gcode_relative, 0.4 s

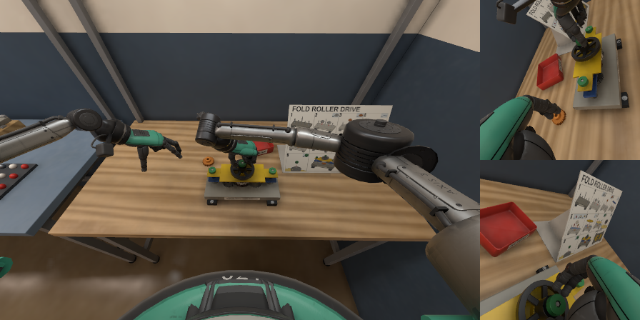R 465 -8 171, 0 -1 -100, 50 -86 1, 36, tips 14 21 124, 24 72 125, 6 72 125, -10 40 66, -22 39 59. L 449 265 195, 0 0 -100, -56 83 0, 96, tips 15 12 123, 24 -105 124, 6 -106 125, -10 -40 66, -22 -39 60. Base. Head 0 47. Camera 90 0 606, 66 0 -75, 0 -100 0

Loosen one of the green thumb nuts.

T1 G91 G1 X0.0 Y0.0 Z0.0 A0.0 B0.0 C0.0 S26.5
T1 M100 (thumb) 1.0 4.3 -0.1
T1 M100 (index) 0.0 -6.0 0.0
T1 M100 (middle) 1.0 -5.5 -0.4
